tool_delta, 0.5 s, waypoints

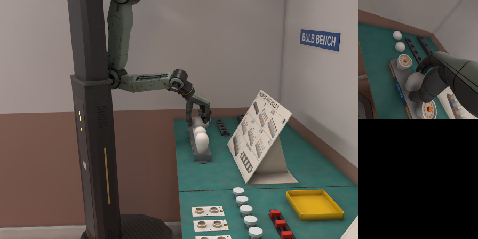R 79 501 1700, 0 100 0, 79 0 61, 66, tips 19 14 149, 31 98 150, 8 99 150, -13 49 79. Base. Camera 593, 0 28 96, 100 2 0

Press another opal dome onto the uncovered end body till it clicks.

R511526443500500500506t500497500i500503500m501503500r500500500 B500500500
